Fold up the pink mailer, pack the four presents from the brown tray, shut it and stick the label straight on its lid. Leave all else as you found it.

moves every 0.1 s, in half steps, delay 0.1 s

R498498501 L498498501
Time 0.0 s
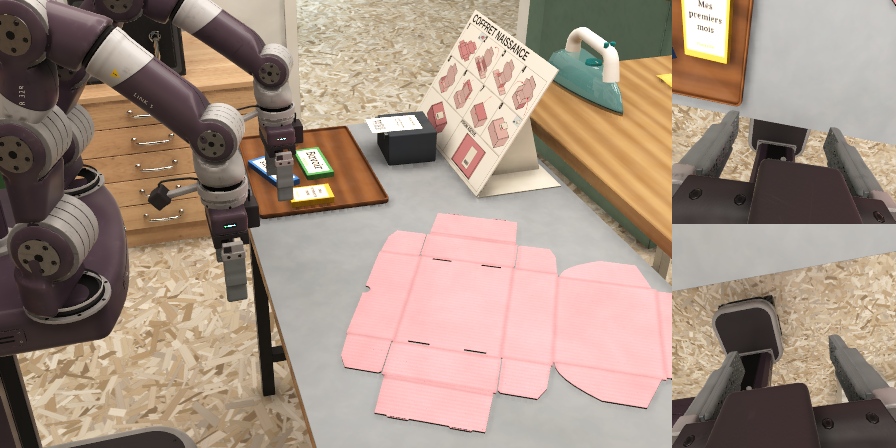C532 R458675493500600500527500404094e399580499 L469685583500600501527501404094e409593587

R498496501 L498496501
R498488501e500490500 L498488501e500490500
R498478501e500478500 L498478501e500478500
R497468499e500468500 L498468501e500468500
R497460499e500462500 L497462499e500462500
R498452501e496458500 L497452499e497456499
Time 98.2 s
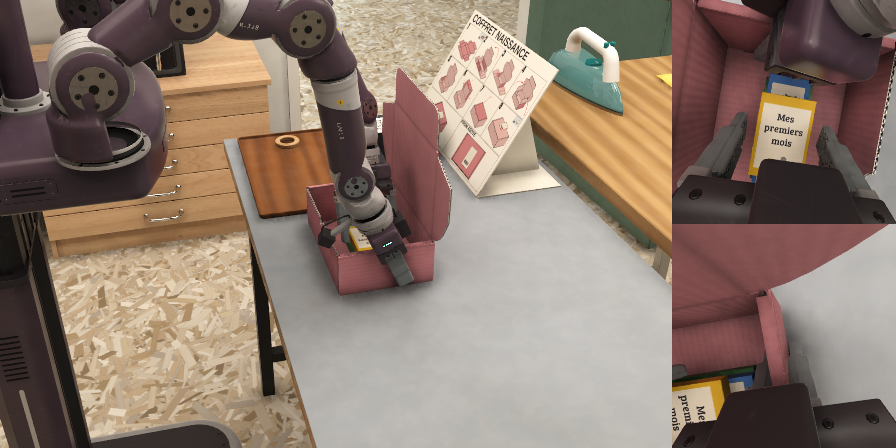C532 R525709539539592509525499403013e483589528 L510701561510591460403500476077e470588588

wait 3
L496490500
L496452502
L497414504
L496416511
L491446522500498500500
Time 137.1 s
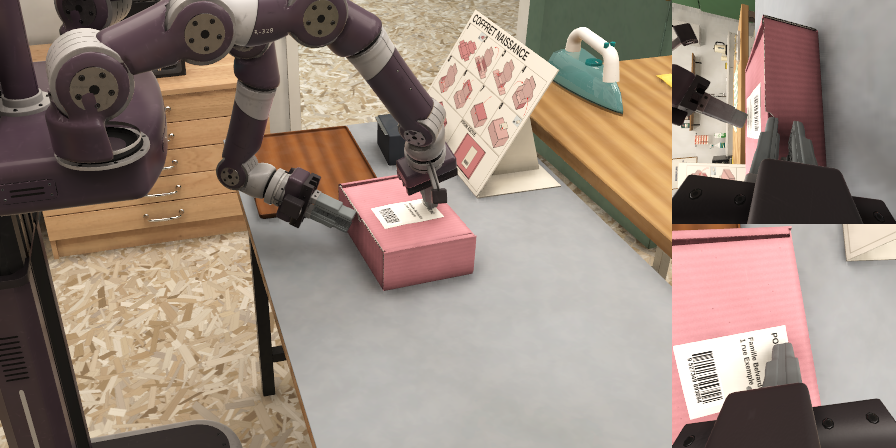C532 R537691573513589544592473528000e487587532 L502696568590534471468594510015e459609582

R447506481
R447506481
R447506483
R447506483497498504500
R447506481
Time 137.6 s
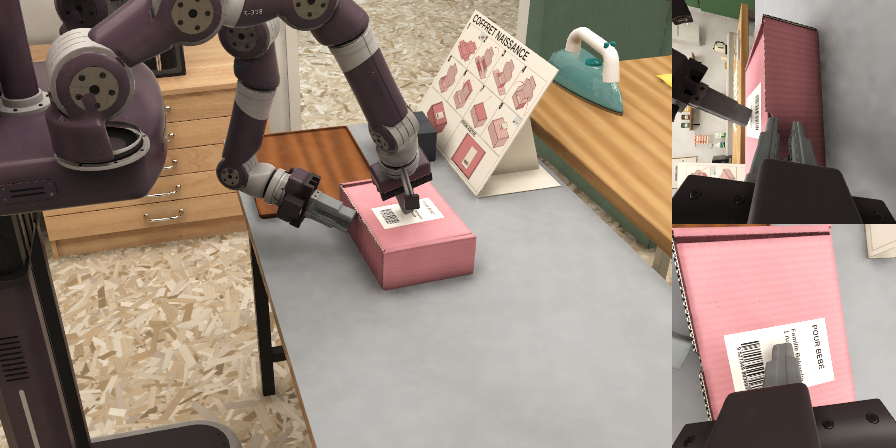C532 R526691569513589544592472528000e484580531 L502696568590534471468594510014e459609582

R445506482
R450506484
R466506490
R481506494
hold
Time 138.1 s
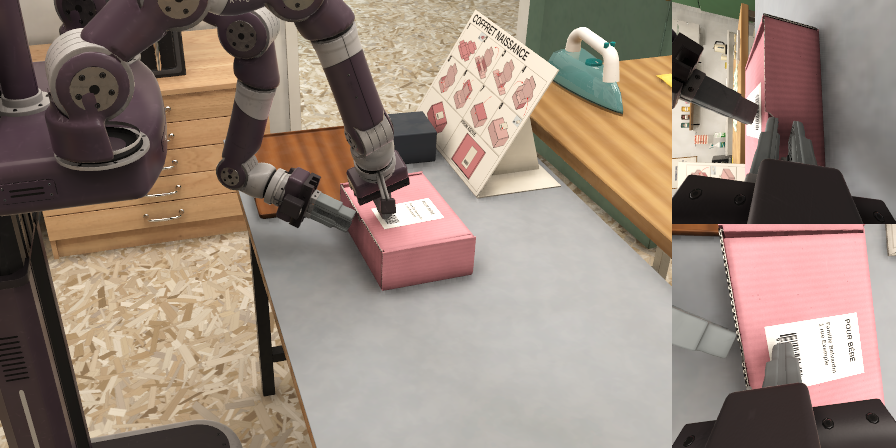C532 R517691566513589544592472529000e480577530 L502696568590534471468594510014e459609582

hold
R495470489499500503540 L483462502501500502540
R499440480499500503540 L467430505501500502540
R507436474500500500540 L469426515498498505535
R513452463498500501527 L479442530494496512500
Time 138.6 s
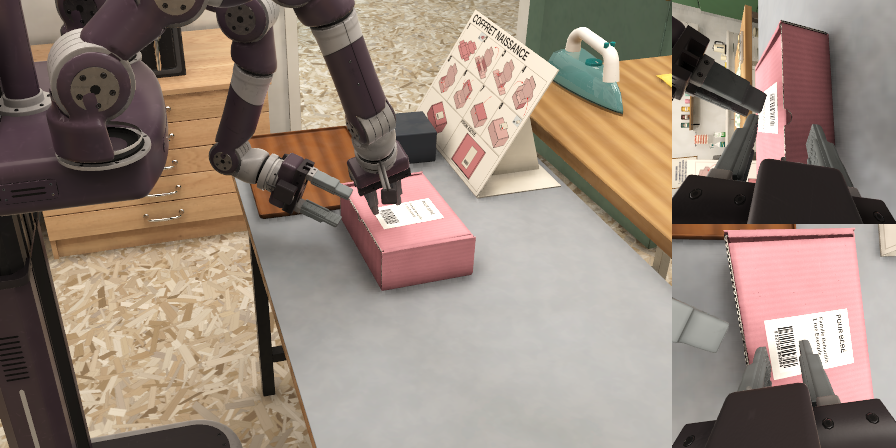C532 R517684564512589543592474529042e479571529 L498687569589535472466594510054e459602582

R528456440 L489452556489492523500
R542450417498502501500 L495456578485488534500
R547448404496502502500 L496454593482486542500
R545446400496500500500 L493450597481486543500
R545446400496500500500 L493448599482484544500
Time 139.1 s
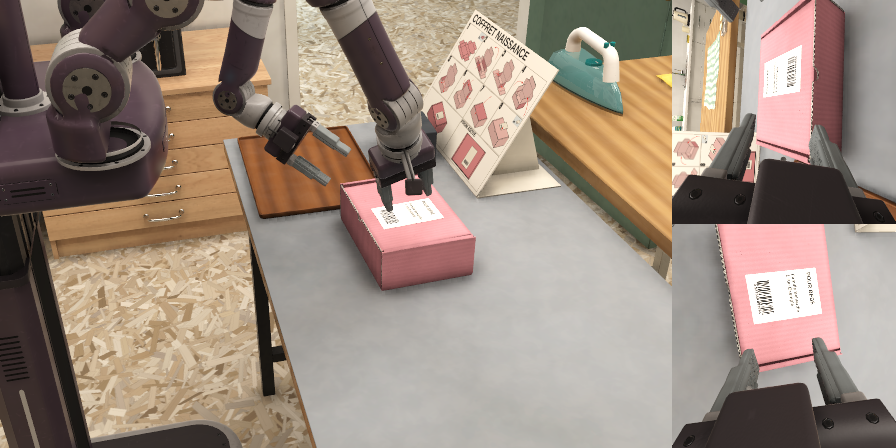C532 R526671544512590542592475529060e481562516 L496675587579555474442581495060e458578599

R541450407 L493448599482484544500
R527468440 L493446599482484544500
R509486478 L491450596483486544500
R501496497497500499500 L494468565492490529500
R498498501 L497488530
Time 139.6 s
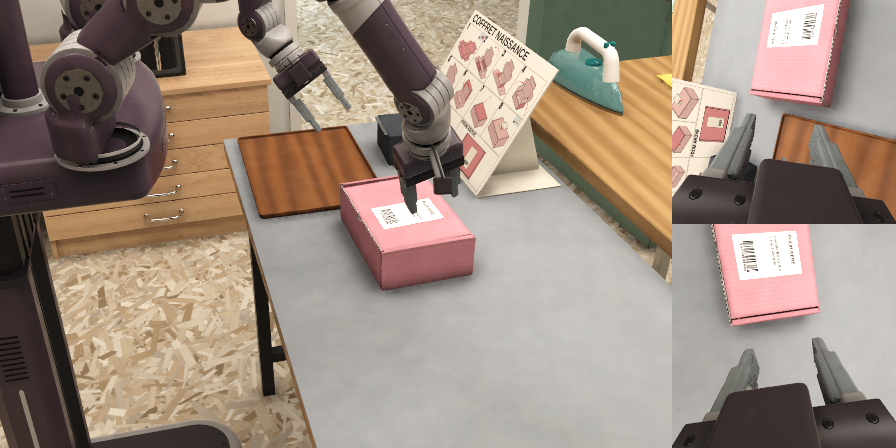C532 R533663529511591540592476529060e481558505 L494662611558577473418552475060e445552619

hold
hold
hold
hold
R498498501
L497498499
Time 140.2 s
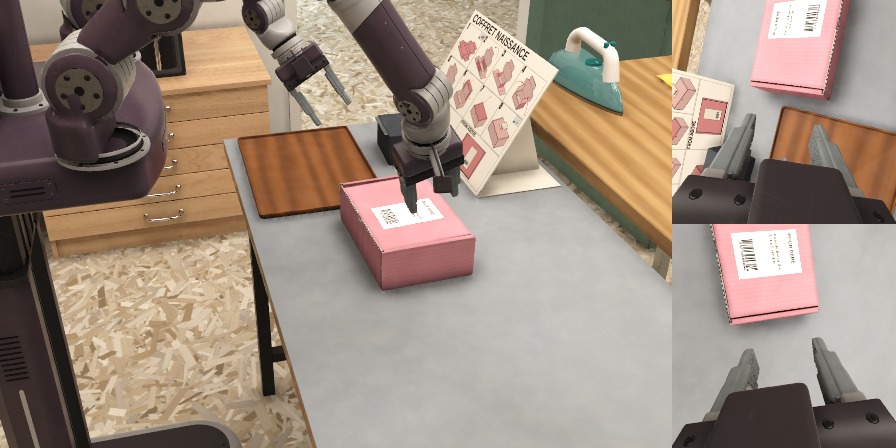C532 R533663529512591539592475529060e481557505 L494662613556578473417550474060e444550620

hold
hold
hold
hold
hold
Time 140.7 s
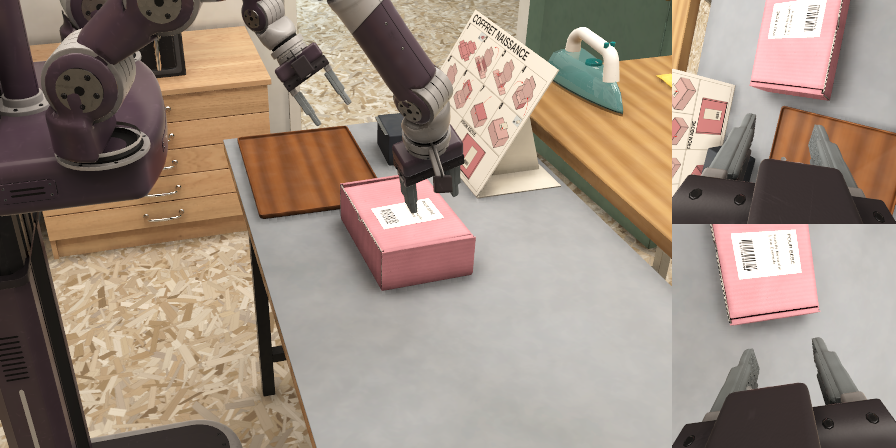C532 R533663529512591539592475529060e481557506 L494662613556578473417550474060e444550620

hold
hold
hold
hold
hold
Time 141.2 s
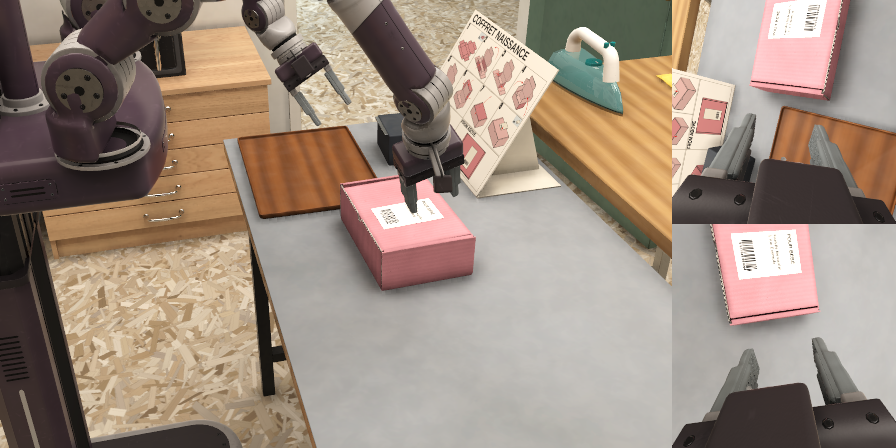C532 R533663529512591539592475529060e481557505 L494662613556578473417550474060e444550620

done
